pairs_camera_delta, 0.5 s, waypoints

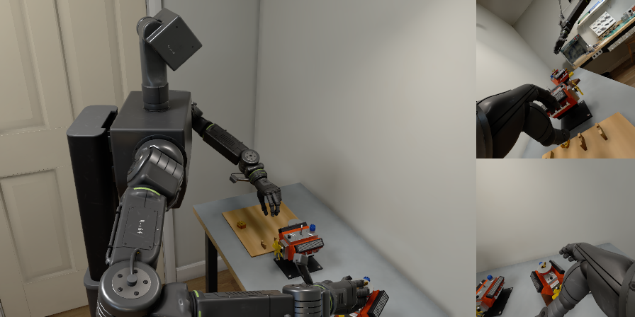R 201 270 944, -3 15 99, 100 0 3, 81, tips 12 -21 97, 17 101 98, 3 101 98, -11 101 96, -23 96 79. L 106 179 1467, 19 98 1, -46 8 88, 38, tips 13 -14 104, 20 -65 105, 6 -65 105, -8 -34 56, -18 -32 50. Base. Camera 940, 2 -89 -45

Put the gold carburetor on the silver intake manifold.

R: position x=+0 y=+0 z=+0 thumb thumb_x=-1 thumb_y=+1 thumb_z=+1 index index_x=+0 index_y=-1 index_z=+0 middle middle_x=+0 middle_y=+0 middle_z=+1 ring ring_x=+0 ring_y=+0 ring_z=+0 little little_x=+0 little_y=+1 little_z=-1 | L: position x=-91 y=+7 z=+77 rotation rx=+24.7 ry=-12.6 rz=+9.3 grip=+1 thumb thumb_x=+0 thumb_y=+0 thumb_z=+0 index index_x=+0 index_y=+0 index_z=+0 middle middle_x=+0 middle_y=+0 middle_z=+0 ring ring_x=+0 ring_y=+0 ring_z=-1 little little_x=+0 little_y=+0 little_z=+0 | base forward=+0 left=+0 turn_left=+0.0
